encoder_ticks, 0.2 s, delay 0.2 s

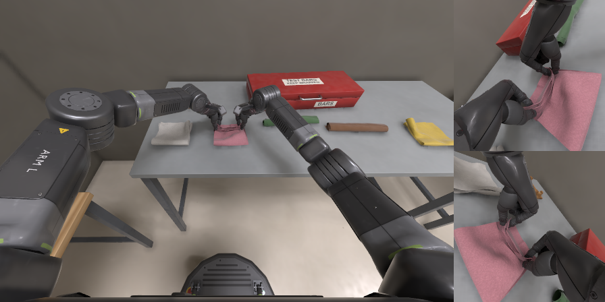R joints 62 10 -46 56 45 -64 -2, 656 -63 885, -1 0 -100, 85 52 -1, 0, tips 15 39 125, 18 53 126, 6 45 63, -10 43 56, -22 42 51. L joints 91 13 -115 55 95 -34 15, 655 45 884, -1 0 -100, -86 51 1, 0, tips 16 -39 125, 19 -53 126, 6 -45 63, -10 -43 56, -22 -42 51. Torso joints 311. Base. Head 0 49. Camera 85 0 1398, 64 0 -77, 0 -100 0
2753,2163,1528,2685,2565,1322,2025,0,15,39,125,18,53,126,6,45,63,-10,43,56,-22,42,51,3088,2195,744,2676,3133,1659,2219,0,16,-39,125,19,-53,126,6,-45,63,-10,-43,56,-22,-42,51,311,0,0,2048,2048,2601

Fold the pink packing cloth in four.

2752,2162,1529,2678,2562,1335,2018,0,16,50,121,18,42,122,6,44,67,-10,41,59,-21,40,53,3085,2194,743,2673,3125,1670,2222,0,16,-50,121,18,-42,122,6,-44,67,-10,-41,60,-21,-41,54,311,0,0,2048,2048,2601
